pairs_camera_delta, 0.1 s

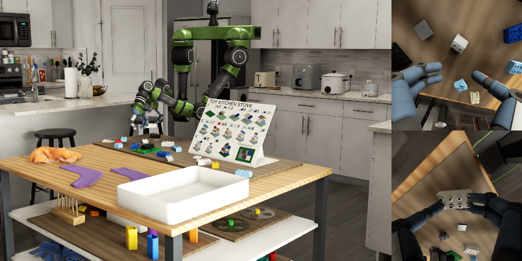R -266 -41 2811, 0 98 18, 97 -4 25, 44, tips 0 -31 130, 12 30 131, -12 30 131. L -315 -6 2622, 0 98 19, -52 16 -84, 50, tips 0 34 131, 12 -33 132, -12 -33 131. Base. Camera 1410, 0 -98 -18

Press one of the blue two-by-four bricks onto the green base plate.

R: position x=-1 y=+0 z=+2 rotation rx=+0.0 ry=+0.0 rz=+0.0 grip=-15 thumb thumb_x=+0 thumb_y=+9 thumb_z=-3 index index_x=+0 index_y=-7 index_z=-3 middle middle_x=+0 middle_y=-7 middle_z=-3 | L: position x=-1 y=+9 z=-43 rotation rx=+1.0 ry=-5.9 rz=-1.1 grip=+1 thumb thumb_x=+0 thumb_y=+0 thumb_z=+0 index index_x=+0 index_y=+0 index_z=+0 middle middle_x=+0 middle_y=+0 middle_z=+0 | base forward=+0 left=+0 turn_left=+0.0
